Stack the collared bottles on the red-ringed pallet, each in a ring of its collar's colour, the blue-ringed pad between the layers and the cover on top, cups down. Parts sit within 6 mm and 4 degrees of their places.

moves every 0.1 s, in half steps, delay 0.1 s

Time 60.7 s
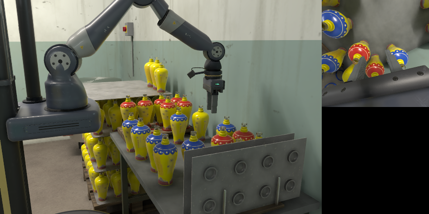C514 R556571511500600500491500600048e488463504

R530524436499514498500
R517522461499508498500
R507516483
R502506494500500500500
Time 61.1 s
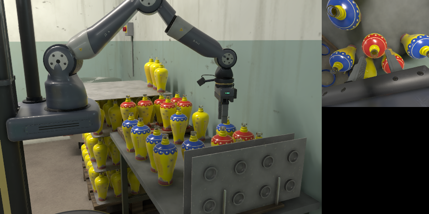C514 R561576499501600500500500600048e492468499

hold
hold
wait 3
R498500501
hold
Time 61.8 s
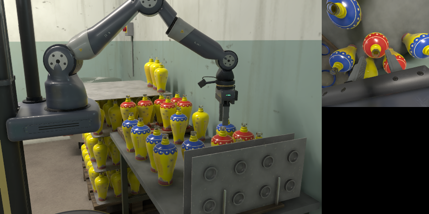C514 R561577499501600500500500600048e492468499

R498498501
hold
hold
R498520499
R498538499
